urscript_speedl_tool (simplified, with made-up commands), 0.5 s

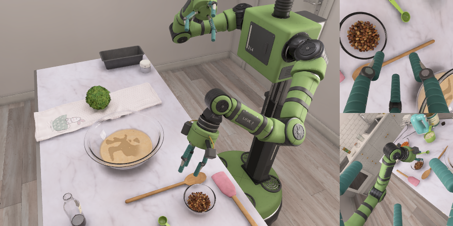R 113 340 828, -9 32 -94, -99 11 13, 102. L 58 652 510, -34 88 -33, -76 -47 -46, 44. Camera 794, 0 64 76, 100 0 0

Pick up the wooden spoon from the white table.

right: speedl(in_tool([0.000, 0.000, 0.000, 0.00, 0.00, 0.00]), a=5)
right: rq_move(0)
left: speedl(in_tool([-0.068, -0.018, 0.111, 0.37, -0.04, -0.48]), a=5)
left: rq_move(152)
